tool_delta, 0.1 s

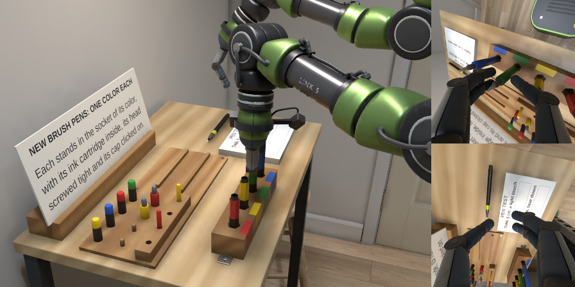R 55 446 1157, 0 100 -1, 100 0 -8, 30, tips 0 -24 145, 12 23 147, -12 23 146. L 77 466 824, 7 87 49, -12 49 -86, 25, tips 0 22 146, 12 -20 147, -12 -21 146. Base. Camera 585, 0 47 88, 100 -1 0

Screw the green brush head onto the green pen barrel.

R500500500500500500501t500500500i500501500m500500500 L502499501499469442499t500500500i500500500m500500500 B500500500
